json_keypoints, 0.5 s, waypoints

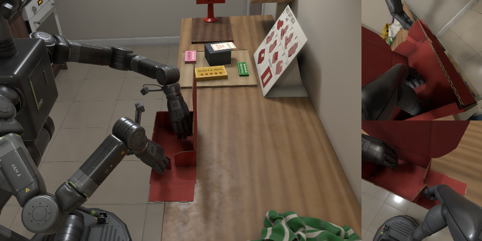R 418 -151 934, -41 47 -78, 90 5 -44, 96, tips 15 -12 123, 21 106 124, 4 106 125, -12 107 122, -28 104 102. L 533 55 881, 21 8 -97, -11 99 6, 37, tips 15 -20 124, 21 -71 125, 3 -73 126, -12 -74 122, -28 -76 109. Base. Camera 581 -1081 1746, -3 81 -58, 100 0 -5
{"right": {"points": [466.9, -207.8, 1027.9, 365.8, -153.4, 960.2, 469.6, -148.2, 908.8], "thumb": [15.1, -12.0, 123.1], "index": [20.9, 105.8, 124.0], "middle": [3.5, 105.8, 125.4], "ring": [-12.2, 106.6, 121.8], "little": [-27.7, 103.9, 102.5]}, "left": {"points": [507.4, 46.2, 997.5, 529.5, 83.9, 882.1, 535.7, 27.0, 878.9], "thumb": [14.5, -20.0, 124.1], "index": [21.0, -71.3, 125.3], "middle": [3.4, -73.4, 125.7], "ring": [-12.1, -74.2, 121.5], "little": [-27.9, -76.0, 109.3]}, "base": [0.0, 0.0, 0.000]}

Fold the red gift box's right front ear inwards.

{"right": {"points": [460.1, -132.4, 1034.9, 359.7, -119.1, 948.3, 464.5, -88.5, 909.2], "thumb": [15.1, -11.9, 123.3], "index": [22.0, 106.8, 124.4], "middle": [3.6, 106.0, 125.4], "ring": [-12.1, 106.3, 121.7], "little": [-27.7, 104.1, 102.5]}, "left": {"points": [506.9, 44.9, 981.6, 527.3, 91.2, 867.7, 534.5, 24.1, 861.9], "thumb": [14.7, -19.8, 124.1], "index": [24.0, -91.8, 125.9], "middle": [3.4, -73.5, 125.7], "ring": [-12.1, -73.9, 121.5], "little": [-28.0, -76.1, 109.3]}, "base": [0.0, 0.1, 0.000]}
